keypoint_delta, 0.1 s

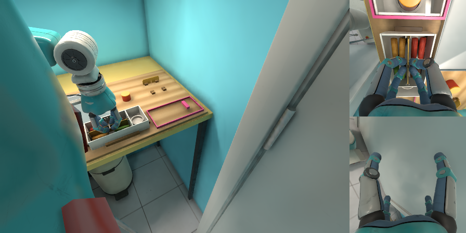R 316 547 -297, 47 66 58, 86 -20 -48, 126, tips 0 -73 123, 72 0 123, 0 72 123, -72 0 123. L -194 335 320, -1 100 2, -97 -1 25, 13, tips 0 13 122, 13 0 123, 0 -13 123, -13 0 123. Base. Head 52 43. Camera 1236, 0 68 73, 100 0 0

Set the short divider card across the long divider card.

R500500500m500500500 L500497500496500501504500499t500501500i500500500m500500500r500500500 B500500500 E500499
